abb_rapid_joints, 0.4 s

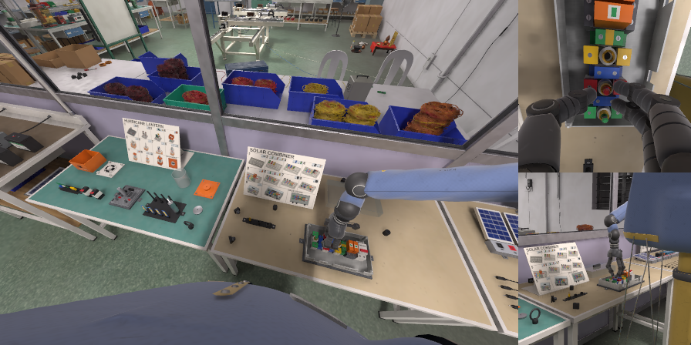R joints 84 44 -122 124 -63 -19 -14, 486 -228 80, -8 -1 -100, -100 0 8, 23, tips 0 -24 176, 15 23 178, -15 22 178. Torso joints 845. Base. Camera 131 12 906, 62 16 -77, 24 -97 0
MoveAbsJ [83.9,43.8,-121.8,124.4,-63.4,-19.2,-13.5], vmax, fine, tool0;
g_MoveTo 23.4;
Set_thumb [0.0,-23.7,176.4];
Set_index [15.2,22.5,178.5];
Set_middle [-15.2,21.9,178.3];
Set_torso [844.7];
Set_base [0.0,0.0,0.0];

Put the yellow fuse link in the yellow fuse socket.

MoveAbsJ [84.8,43.8,-121.3,125.5,-64.4,-18.5,-12.3], vmax, fine, tool0;
g_MoveTo 28.3;
Set_thumb [0.0,-27.7,176.4];
Set_index [15.2,26.5,178.5];
Set_middle [-15.2,25.9,178.3];
